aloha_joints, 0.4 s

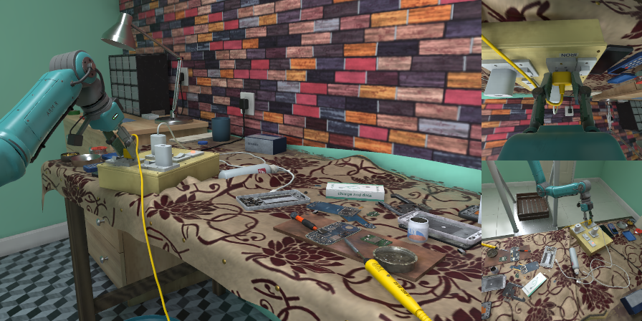R joints -36 19 99 -11 -87 17, 871 363 94, 53 15 -83, -28 96 0, 35. Camera 385 -571 303, 66 71 -23, 73 -68 -2
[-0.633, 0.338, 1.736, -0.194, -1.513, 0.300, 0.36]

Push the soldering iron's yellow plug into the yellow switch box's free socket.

[-0.633, 0.327, 1.705, -0.194, -1.481, 0.307, 0.01]
